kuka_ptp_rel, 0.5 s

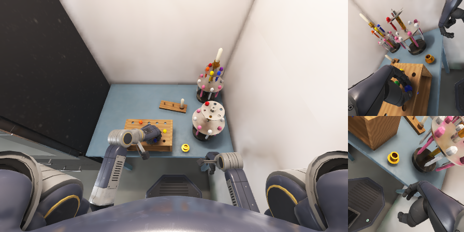R joints -4 -34 1 116 0 -69 4, 212 -190 63, -42 1 -91, 91 0 -42, 41, tips 15 19 124, 24 75 126, 7 74 125, -10 40 66, -22 39 60. L joints -18 -17 10 114 27 -69 -41, 341 102 135, 1 0 -100, -69 72 -1, 14, tips 15 -32 124, 24 -61 125, 7 -62 126, -10 -40 63, -21 -39 57. Torso joints 700. Base. Head 0 59. Camera 99 0 786, 52 0 -86, 0 -100 0

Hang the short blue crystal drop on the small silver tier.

R: GRIP(40.7)
L: PTP_REL {A1 -0.02, A2 0.73, A3 -0.04, A4 2.23, A5 -0.61, A6 -2.64, A7 1.39}
L: GRIP(0.2)
L: SET_thumb({thumb_x 0.2, thumb_y -1.1, thumb_z 0.1})
L: SET_ring({ring_x 0.2, ring_y -0.2, ring_z -3.8})
L: SET_little({little_x -0.3, little_y -0.7, little_z -3.3})
